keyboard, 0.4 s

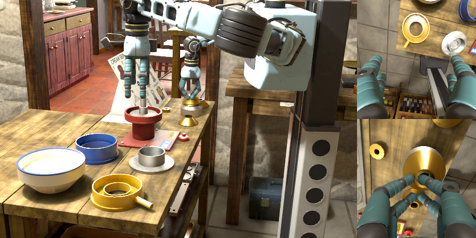R 60 539 1868, -2 100 0, 100 2 5, 5, tips 19 -11 130, 19 10 132, -19 9 131, -19 -7 131. L -99 303 1125, 0 100 0, 0 0 100, 112, tips 19 66 131, 19 -66 131, -19 -66 131, -19 66 131. Base. Camera 631, 1 33 94, 100 -2 0

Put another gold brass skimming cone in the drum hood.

R> f1 z9 thumb 0 -2 1 index 0 2 0 middle 0 2 0 ring 0 -5 0
